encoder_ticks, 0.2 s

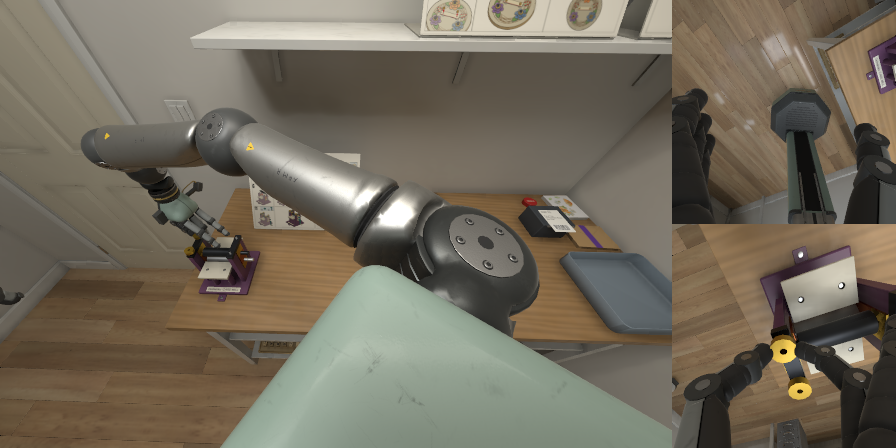R joints 99 4 -125 38 -76 32 -75, 697 -161 180, -2 -1 -100, -94 -35 3, 18, tips 0 -19 144, 23 91 139, 0 17 146, -23 90 139. L joints 133 21 -130 84 -73 41 -125, 595 193 373, 0 0 -100, 0 -100 0, 126, tips 0 76 145, 23 -74 147, 0 -74 147, -23 -74 147. Torso joints 819. Base. Head -54 48. Camera 104 -63 704, 39 -54 -75, -81 -59 0
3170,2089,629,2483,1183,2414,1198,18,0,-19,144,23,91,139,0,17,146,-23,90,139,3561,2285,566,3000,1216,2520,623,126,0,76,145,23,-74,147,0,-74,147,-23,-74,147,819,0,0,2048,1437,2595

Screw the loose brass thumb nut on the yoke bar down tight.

3164,2089,643,2465,1171,2411,1494,3,0,-6,140,23,89,140,0,-1,138,-23,83,143,3561,2284,567,3000,1216,2521,623,126,0,76,145,23,-74,147,0,-74,147,-23,-74,147,818,0,0,2048,1437,2595
